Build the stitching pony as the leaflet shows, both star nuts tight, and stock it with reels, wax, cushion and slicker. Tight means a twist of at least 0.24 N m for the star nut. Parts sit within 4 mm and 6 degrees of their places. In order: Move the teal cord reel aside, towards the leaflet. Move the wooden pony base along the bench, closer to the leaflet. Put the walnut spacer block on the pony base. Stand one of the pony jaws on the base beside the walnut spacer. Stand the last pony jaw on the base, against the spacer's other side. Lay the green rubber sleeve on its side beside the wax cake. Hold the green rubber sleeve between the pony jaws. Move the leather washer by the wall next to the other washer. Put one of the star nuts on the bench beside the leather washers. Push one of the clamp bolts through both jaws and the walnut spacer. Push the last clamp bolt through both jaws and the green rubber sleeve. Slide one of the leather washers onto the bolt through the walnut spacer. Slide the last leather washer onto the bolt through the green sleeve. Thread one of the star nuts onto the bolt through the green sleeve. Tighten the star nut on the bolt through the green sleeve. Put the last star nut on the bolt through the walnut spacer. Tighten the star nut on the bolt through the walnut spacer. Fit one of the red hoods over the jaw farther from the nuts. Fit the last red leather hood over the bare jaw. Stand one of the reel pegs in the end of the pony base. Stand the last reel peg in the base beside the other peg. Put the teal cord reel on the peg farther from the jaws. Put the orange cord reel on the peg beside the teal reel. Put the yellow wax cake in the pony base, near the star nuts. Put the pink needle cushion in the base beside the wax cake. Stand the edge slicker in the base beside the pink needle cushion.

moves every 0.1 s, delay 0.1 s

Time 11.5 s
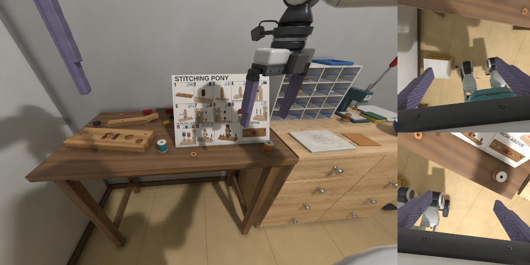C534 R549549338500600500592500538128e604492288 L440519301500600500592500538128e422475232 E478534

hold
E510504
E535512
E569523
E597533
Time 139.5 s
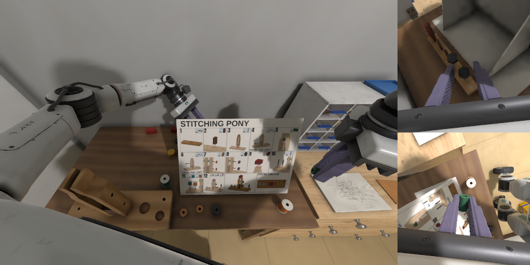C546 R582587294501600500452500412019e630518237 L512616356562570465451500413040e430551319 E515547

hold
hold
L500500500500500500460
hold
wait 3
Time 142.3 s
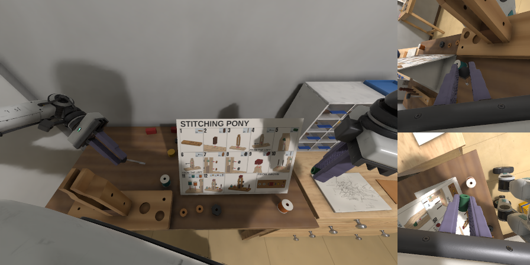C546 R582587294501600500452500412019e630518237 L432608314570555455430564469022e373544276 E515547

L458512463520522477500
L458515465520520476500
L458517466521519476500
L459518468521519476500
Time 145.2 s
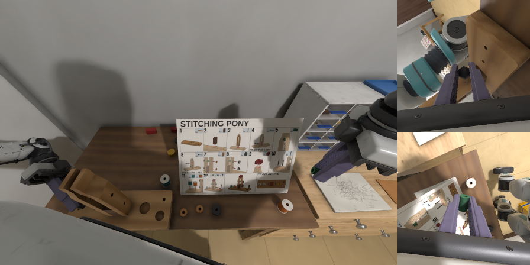C546 R582587294501600500452500412019e630518237 L408622282572535440499587550022e371546271 E515547

L519499501
L518499500
L518500500
L517500501500500500500
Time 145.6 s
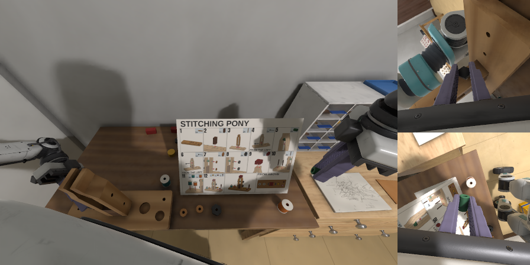C546 R582587294501600500452500412019e630518237 L416622282571535439499587550022e371545270 E515547

L513500501
L509500500
hold
hold
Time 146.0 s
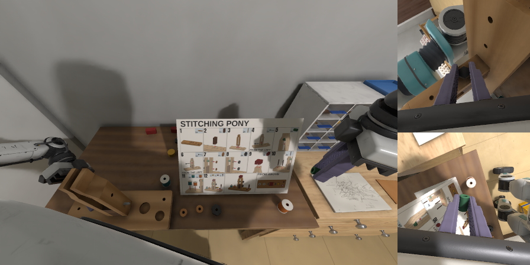C546 R582587294501600500452500412019e630518237 L422622283571536439499587550022e371545270 E515547

L500500500
hold
L500500500500500500517
hold
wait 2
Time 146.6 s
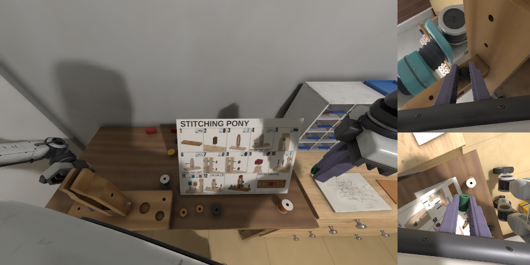C546 R582587294501600500452500412019e630518237 L423622283571536439499587550023e371545270 E515547

hold
hold
L499500501
L495498504
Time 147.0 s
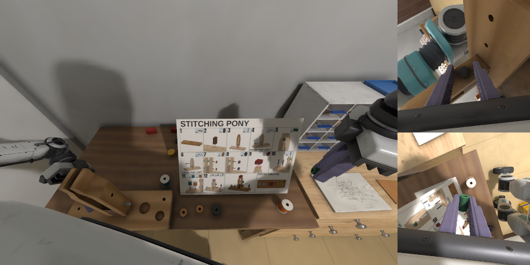C546 R582587294501600500452500412019e630518237 L423622283571535439499587550039e371545270 E515547

L491494509
L489485520498499503500
L491476530496497506500
L505471537492493510500
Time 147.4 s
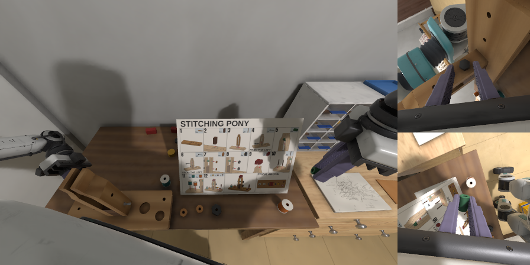C546 R582587294501600500452500412019e630518237 L419618289571537440495588548039e371546271 E515547

L521470540488490514500
L535475540485486517500
L544483538483482519500
L549489535481480519500
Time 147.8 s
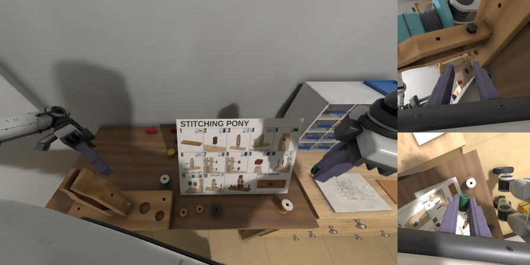C546 R582587294501600500452500412019e630518237 L429606307572542445468591527039e373546275 E515547

L551493534481480520500
L552495533481480520500e513501523
L552496532481479520500
L551496532481478521500
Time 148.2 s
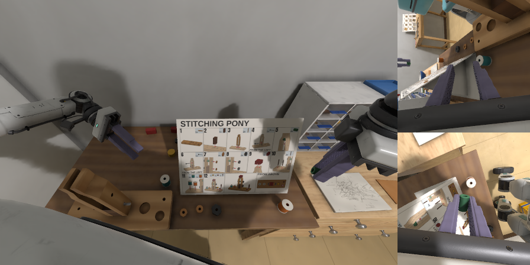C546 R582587294501600500452500412019e630518237 L452603322573550453439578488039e377547284 E515547

L551497532481479521500
L551497532482479520500
L551497532482479520500
L551497530483480519500
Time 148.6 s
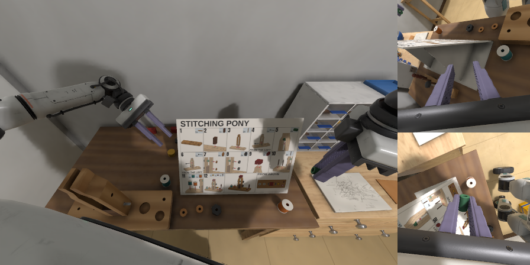C546 R582587294501600500452500412019e630518237 L475601336569560460429548448039e388548297 E515547

L552498528484481518500
L553501526486483516500
L555503524488485513500
L556505520491487510500
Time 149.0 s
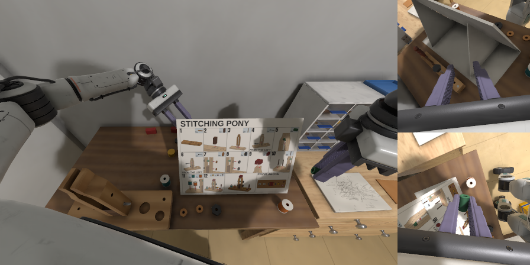C546 R582587294501600500452500412019e630518237 L498600348563568462438514423039e408545312 E515547

L554508517494489508500
L547514514496491506500
L536518510497494504500
L519518505499496502500
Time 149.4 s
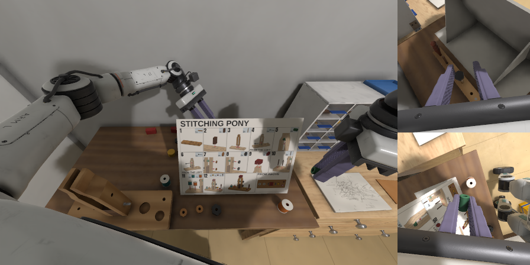C546 R582587294501600500452500412019e630518237 L520605355560571464449500414039e432545320 E515547

L506515502500498500500
L499509501
hold
hold
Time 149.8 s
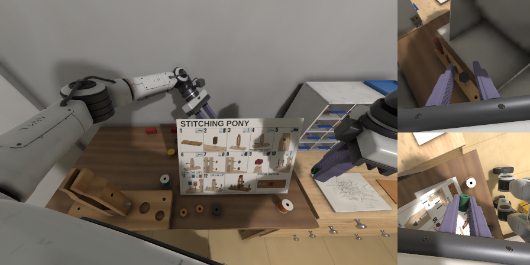C546 R582587294501600500452500412019e630518237 L524610356560571465451499413039e438549320 E515547

hold
L499506502500500499500
L499511503500500498500
L500514501
L500513500
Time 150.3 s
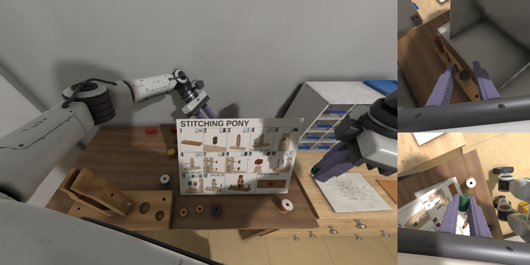C546 R582587294501600500452500412019e630518237 L523612356561571465451500413039e439550320 E515547

L500508500
L500503501
hold
hold
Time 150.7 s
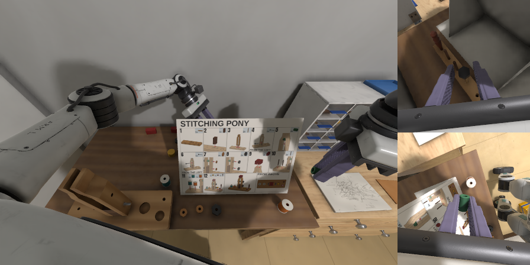C546 R582587294501600500452500412019e630518237 L523616356562570465451500413039e440552320 E515547

L500500500500500500461
hold
hold
hold
hold
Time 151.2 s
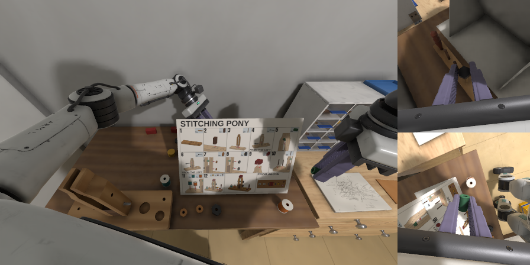C546 R582587294501600500452500412019e630518237 L523616356562570465451500413023e440552320 E515547

hold
L500499500
L500493500
L500485500
L500474500499499500500
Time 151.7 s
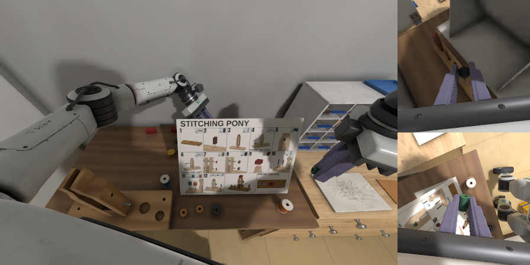C546 R582587294501600500452500412019e630518237 L523614356562570465451500413022e440552320 E515547

L499464500497497499500
L499461501490489498500e482484499
L499462503482480496500e475489497
L498466504477476495500
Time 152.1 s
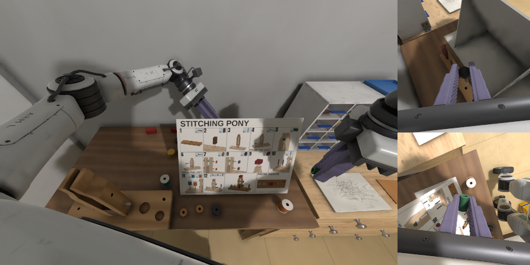C546 R582587294501600500452500412019e630518237 L523599357567566466462491408022e434545320 E515547

L497470504475475495500
L498472504475476495500
L498471504474477494500
L497471504473479493500
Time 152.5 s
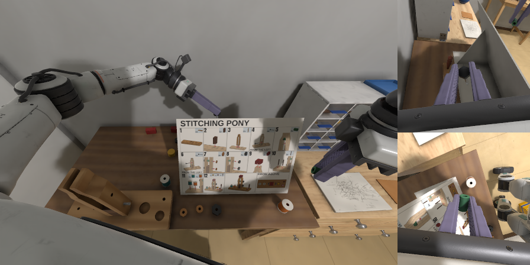C546 R582586294501600500452500412019e630518237 L522585359583548473496458410022e422544318 E515547

L496472504472481492500
L496472504471482492500
L496471505470483491500
L496470505470486490500
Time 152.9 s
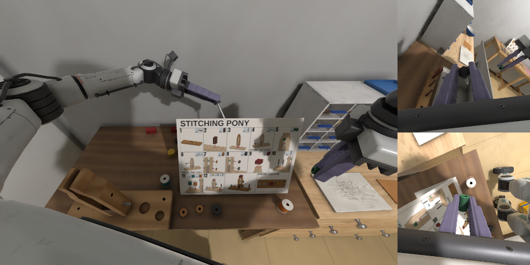C546 R582587294501600500452500412019e630518237 L521572361594528484512423438022e411545314 E515547

L496471505470487489500
L496472505470488489500
L495473504472490489500
L496480503479493492500e490498494
